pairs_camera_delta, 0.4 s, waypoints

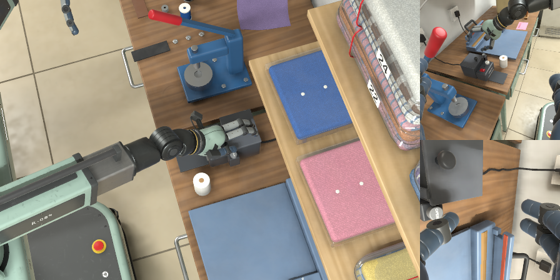R 79 -1 1746, 73 -3 68, 54 -57 -61, 67, tips 0 -43 146, 12 41 147, -12 41 147. L -270 -314 1678, 66 75 0, -75 66 -7, 126, tips 0 75 145, 12 -74 147, -12 -74 147. Camera 2488, -6 -42 -91

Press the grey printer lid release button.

R: position x=+1 y=+12 z=+21 grip=+1 thumb thumb_x=+0 thumb_y=+0 thumb_z=+0 index index_x=+0 index_y=+0 index_z=+0 middle middle_x=+0 middle_y=+0 middle_z=+0 | L: position x=+0 y=+1 z=+0
